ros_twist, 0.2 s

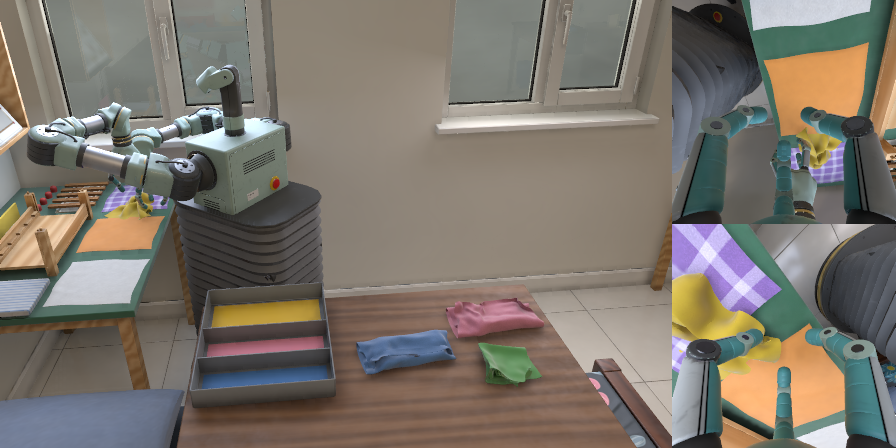R 480 13 59, 0 0 -100, -87 50 0, 55, tips 0 -36 146, 31 18 147, -31 18 147. L 359 171 211, 0 -1 -100, 51 86 -1, 45, tips 0 30 146, 26 -15 147, -27 -15 146. Base. Camera -1188 1219 973, 50 -73 -47, -83 -56 -2

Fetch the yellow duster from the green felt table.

right_twist: {linear: {x: 0.007, y: 0.010, z: 0.004}, angular: {x: 0.00, y: 0.00, z: 0.00}}
right_gripper: {position: 0.056}
right_thumb: {thumb_x: 0.000, thumb_y: 0.000, thumb_z: 0.000}
right_index: {index_x: 0.000, index_y: 0.000, index_z: 0.000}
right_middle: {middle_x: 0.000, middle_y: 0.000, middle_z: 0.000}
left_twist: {linear: {x: 0.000, y: 0.000, z: 0.000}, angular: {x: 0.00, y: 0.00, z: 0.00}}
left_gripper: {position: 0.044}
left_thumb: {thumb_x: 0.000, thumb_y: 0.000, thumb_z: 0.000}
left_index: {index_x: 0.000, index_y: 0.000, index_z: 0.000}
left_middle: {middle_x: 0.000, middle_y: 0.000, middle_z: 0.000}
cmd_vel: {linear: {x: 0.000, y: 0.000}, angular: {z: 0.00}}
